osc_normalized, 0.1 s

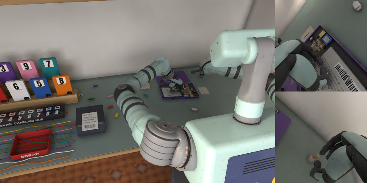R 680 -231 30, 20 -18 -96, 90 -34 25, 7, tips 15 25 90, 15 54 92, 5 36 62. L 577 -28 5, 0 0 -100, 13 99 0, 1, tips 14 -29 90, 15 -49 91, 5 -36 60. Base. Camera -176 375 683, 75 -18 -63, -23 -97 1

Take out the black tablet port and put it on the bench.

[-0.009, 0.005, 0.006, 0.042, 0.062, 0.066, 0.82, 0.000, 0.000, 0.000, 0.000, 0.000, 0.000, 0.000, 0.000, 0.000, 0.000, 0.000, 0.000, 0.000, 0.000, 0.000, 0.95, 0.000, 0.000, 0.000, 0.000, 0.000, 0.000, 0.000, 0.000, 0.000, 0.000, 0.000, 0.000]
